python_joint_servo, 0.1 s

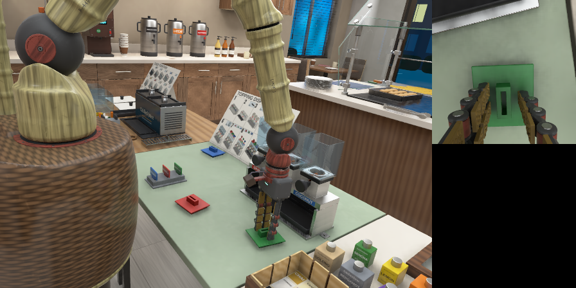R joints 36 38 38 85 0 19 -15, 468 -315 795, -1 1 -100, -36 -93 0, 36. Torso joints 333. Base. Camera -195 -728 1337, 67 65 -36, 72 -69 8
arm.servo_j([0.626, 0.663, 0.670, 1.483, 0.005, 0.331, -0.260])
arm.gripper.move(0.036)
torso.move(0.333)
base.move(0.000, 0.000, 0.000)

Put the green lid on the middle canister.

arm.servo_j([0.626, 0.663, 0.669, 1.482, 0.006, 0.333, -0.261])
arm.gripper.move(0.009)
